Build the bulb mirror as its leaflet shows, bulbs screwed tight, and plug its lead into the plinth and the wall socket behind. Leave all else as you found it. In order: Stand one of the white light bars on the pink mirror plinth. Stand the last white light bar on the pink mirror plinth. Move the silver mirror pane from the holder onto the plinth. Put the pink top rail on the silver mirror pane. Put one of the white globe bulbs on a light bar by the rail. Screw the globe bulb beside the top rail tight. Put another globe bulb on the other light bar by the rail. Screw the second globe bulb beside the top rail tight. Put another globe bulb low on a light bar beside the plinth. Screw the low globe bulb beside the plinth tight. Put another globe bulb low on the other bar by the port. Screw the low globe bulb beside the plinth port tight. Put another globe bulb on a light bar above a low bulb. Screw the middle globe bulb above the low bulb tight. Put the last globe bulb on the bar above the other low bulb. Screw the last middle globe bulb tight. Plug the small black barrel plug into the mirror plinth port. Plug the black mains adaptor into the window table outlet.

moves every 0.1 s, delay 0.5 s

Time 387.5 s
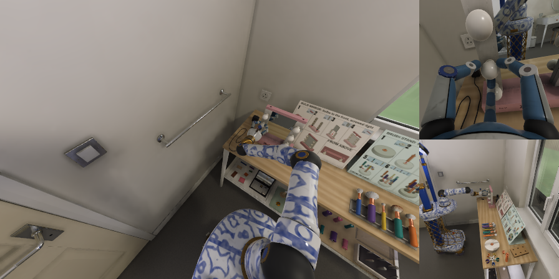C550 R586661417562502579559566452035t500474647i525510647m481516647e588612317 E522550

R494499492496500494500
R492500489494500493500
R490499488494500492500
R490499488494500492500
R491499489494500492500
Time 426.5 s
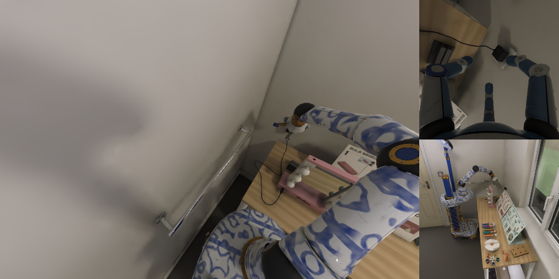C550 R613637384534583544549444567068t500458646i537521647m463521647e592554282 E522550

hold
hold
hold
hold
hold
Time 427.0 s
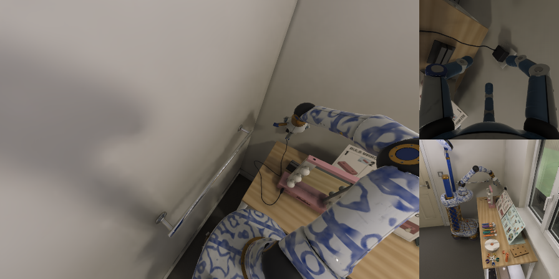C550 R613637384534583544549444567068t500458646i537521647m463521647e592555282 E522550

hold
hold
hold
hold
hold
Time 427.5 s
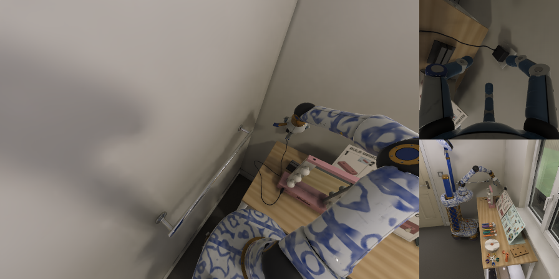C550 R613637384534583544549444567068t500458646i537521647m463521647e593555282 E522550

done
